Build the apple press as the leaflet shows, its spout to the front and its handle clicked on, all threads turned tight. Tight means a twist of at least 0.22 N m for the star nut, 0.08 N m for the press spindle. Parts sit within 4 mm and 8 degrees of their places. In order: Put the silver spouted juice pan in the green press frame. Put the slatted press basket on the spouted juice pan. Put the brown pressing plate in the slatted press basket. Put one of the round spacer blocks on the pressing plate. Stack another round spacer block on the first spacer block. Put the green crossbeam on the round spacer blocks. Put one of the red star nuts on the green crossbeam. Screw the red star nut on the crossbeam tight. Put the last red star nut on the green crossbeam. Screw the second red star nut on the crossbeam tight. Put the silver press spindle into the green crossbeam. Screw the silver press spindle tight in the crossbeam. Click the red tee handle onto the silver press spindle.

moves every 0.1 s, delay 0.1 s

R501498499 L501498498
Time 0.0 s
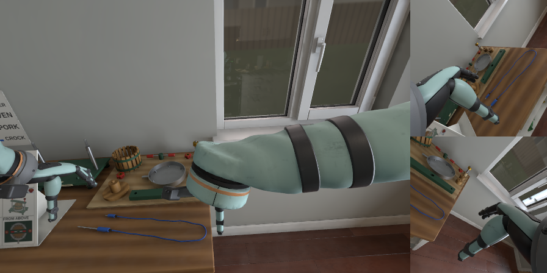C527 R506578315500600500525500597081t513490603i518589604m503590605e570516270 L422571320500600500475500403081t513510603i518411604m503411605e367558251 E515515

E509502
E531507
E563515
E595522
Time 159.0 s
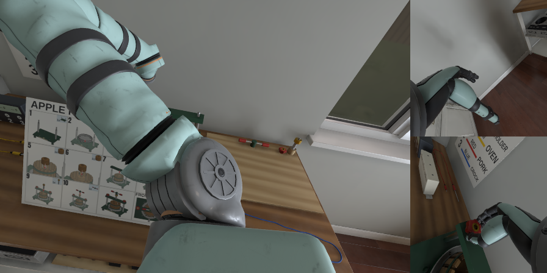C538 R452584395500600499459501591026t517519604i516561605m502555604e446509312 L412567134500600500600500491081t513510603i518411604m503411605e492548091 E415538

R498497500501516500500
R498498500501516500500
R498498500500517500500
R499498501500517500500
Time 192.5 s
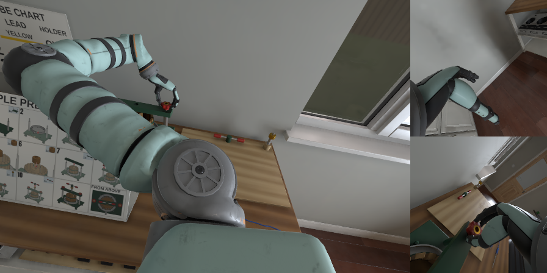C538 R477583393502600500600498494031t513516604i519560606m503560606e439536320 L412567134500600500600500491081t513510603i518411604m503411605e492548091 E415538

Rt500499500i500503500m500504500
Rt500495500i500507500m500506500
Rt499495500i499505500
Ri499504500
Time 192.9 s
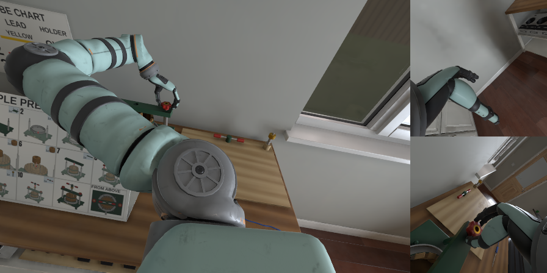C538 R477583392501600500600499494037t513514604i519563606m503564606e439536320 L412567134500600500600500491081t513510603i518411604m503411605e492548091 E415538

Rt500499500
R500499500500490500500
R500499500500469501500t500501500e488502477
R500499499500454501500
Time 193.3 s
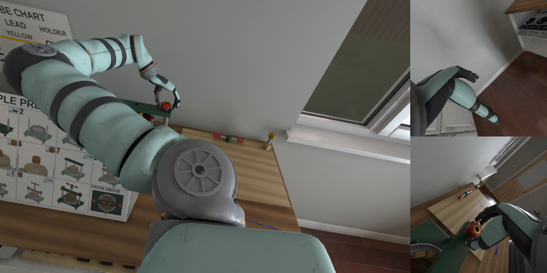C538 R477583393501600500600499501043t513511604i518567606m503567606e438536319 L412567134500600500600500491081t513510603i518411604m503411605e492548090 E415538

R501498499501449500500e491487471
R502498499501450499500
R502498500501453499500
R501498500500456500500e523442499
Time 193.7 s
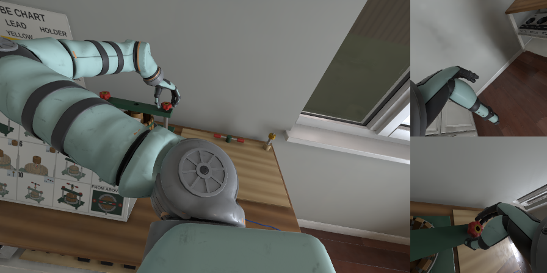C538 R477583393500600501567499575043t513512604i518567606m503567606e436525307 L412568134500600500600500492081t513510603i518411604m503411605e492548091 E415538

R502499500500458500500e534438509
R502500499500458500500e526465513
R502499500500456500500
R501499501500452500500
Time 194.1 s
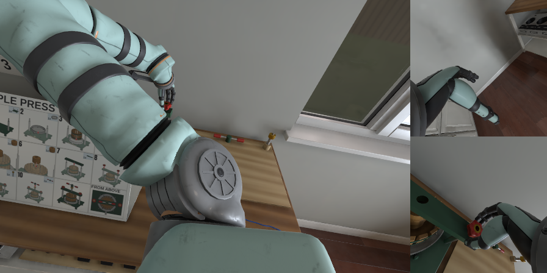C538 R476583392500600500507500600043t513512604i518567606m503567606e448507313 L412567134500600500600500492081t513510603i518411604m503411605e492548091 E415538

R501499501500449501500
R501498501500448501500
R502498501500448501500
R502499500500447501500
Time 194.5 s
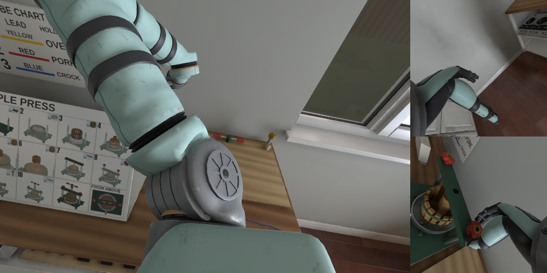C538 R476583392500600501436499576043t513512604i518567606m503567606e462502326 L412567134500600500600500491081t513510603i518411604m503411605e492548091 E415538

R501499499499447501500
R502499500499448500500
R502499500500448500500
R502499499499448500500
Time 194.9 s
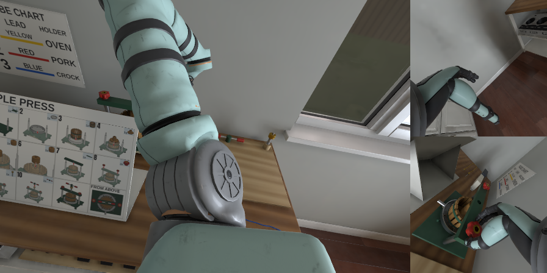C538 R476583392499600500400499506043t513512604i518567606m503567606e475505338 L412567134500600500600500491081t513510603i518411604m503411605e492548091 E415538

R502499499499460500500t500505500i500495500m500494500
R502498500500480500500
R502498499500493500500t500505500i500495500
Rt500504500i500494500m500494500
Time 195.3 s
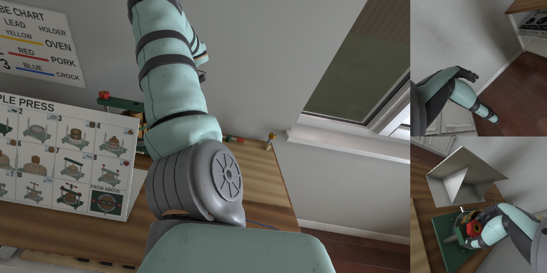C539 R477583392499600499409499459037t513514604i518564606m503563606e479509342 L412567134500600500600500491081t513510603i518411604m503411605e492548090 E415538

R501498499t500504500i500499500m500494500
Rt500504500m500499500
R501499500500512500500t500506499i499494499m500498499
R501499500500533500500t501513497i499489498m500495498
